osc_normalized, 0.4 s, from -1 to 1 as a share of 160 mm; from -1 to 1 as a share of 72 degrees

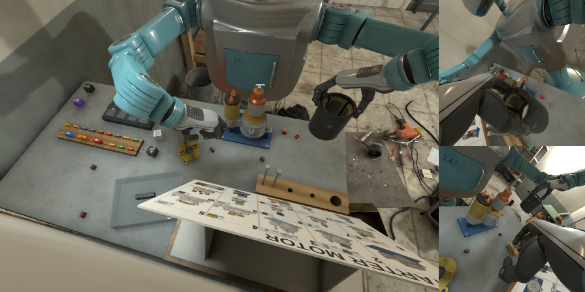R 559 -49 193, 0 0 -100, -40 92 0, 19, tips 17 23 107, 17 70 108, 6 44 74. L 423 260 251, 1 0 -100, 30 95 0, 75, tips 16 -3 125, 25 -93 126, 6 -93 126. Base. Camera 847 83 668, -49 -16 -85, -26 97 -4

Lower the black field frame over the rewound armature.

[0.000, 0.000, 0.000, 0.000, 0.000, 0.000, 0.60, 0.000, 0.000, 0.000, 0.000, 0.000, 0.000, 0.000, 0.000, 0.000, -0.089, -0.519, 0.451, 0.000, 0.001, 0.316, -0.26, 0.000, 0.000, 0.000, 0.000, 0.000, 0.000, 0.000, 0.000, 0.000, 0.000, 0.000, 0.000]
